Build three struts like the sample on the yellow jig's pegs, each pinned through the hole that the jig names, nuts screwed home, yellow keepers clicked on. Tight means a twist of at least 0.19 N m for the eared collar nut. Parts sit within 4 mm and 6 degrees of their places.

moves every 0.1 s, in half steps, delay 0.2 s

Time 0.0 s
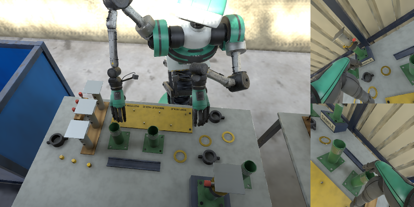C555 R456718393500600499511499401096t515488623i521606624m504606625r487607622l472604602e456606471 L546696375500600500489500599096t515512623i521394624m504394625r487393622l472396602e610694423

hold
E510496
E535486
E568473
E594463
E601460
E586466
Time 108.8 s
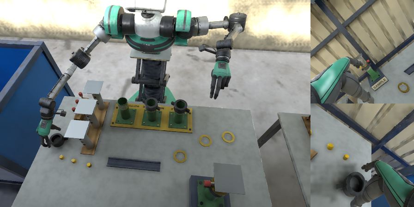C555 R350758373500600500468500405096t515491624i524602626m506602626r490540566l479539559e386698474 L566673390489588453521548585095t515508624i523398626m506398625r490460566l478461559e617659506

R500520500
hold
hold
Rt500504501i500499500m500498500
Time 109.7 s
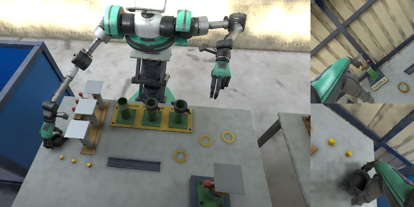C555 R350763373500600500467500406086t515497625i524598626m506598626r490540566l479539559e387698473 L566673390489588453521548585095t515508624i523398626m506398625r490460566l478461559e617659506

Ri500497500m501495500
Rt500503500i500497500m501495500
Rt500503500i500497500m500495500
Rt500503500i500497500m500495500
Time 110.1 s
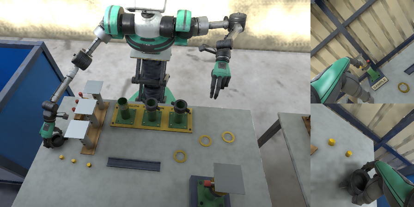C555 R350763373500600500467500406077t515501625i524594626m507592626r490540566l479539559e387698473 L566673390489588453521548585095t515508624i523398626m506398625r490460566l478461559e617659506

Rt500503500i500497500m500495500
Rt500498500i500497500m500495500
Ri500497500m500500499
Ri500496500m500501500
Rt500507500i500498500m500496499
Rt501524499i499491500m500488498r500500498l500500498
Rt502538496i499483500m499481497r500500497
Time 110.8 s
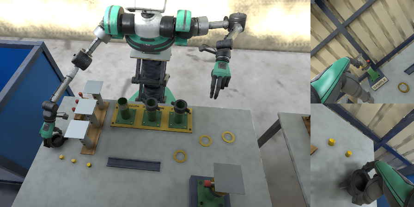C555 R350763373500600500467500406072t515501625i524589626m506589625r490540566l479539559e388698473 L566673390489588453521548585095t515508624i523398626m506398625r490460566l478461559e617659506

Rt502540494i499480499m499480496l501500497
Rt502541493i499478498m500478496r500500497
Rr500500497l501500498
Rl500500498
Ri498479498r500500497l500500498
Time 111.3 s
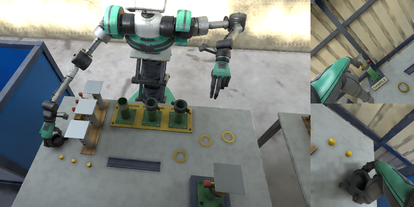C555 R350763373500600500467500406067t515505625i524588626m506586625r490540562l479540556e387698473 L566673390489588453521548585095t515508624i523398626m506398625r490460566l478461559e617659506

hold
Rr500501497l500501498
R500488500
R500472500500498500500
R503442504500492500500r500501498l500501498
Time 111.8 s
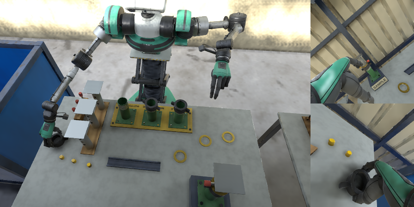C555 R350763373500600500467500406067t515505625i524588626m506586625r490540559l479540553e387699473 L566673390489588453521548585095t515508624i523398626m506398625r490460566l478461559e617659506

R509410509500482500500e462478530
R516386516500474500500
R523378521500468500500t503541492r499501499
R532380526500466498500
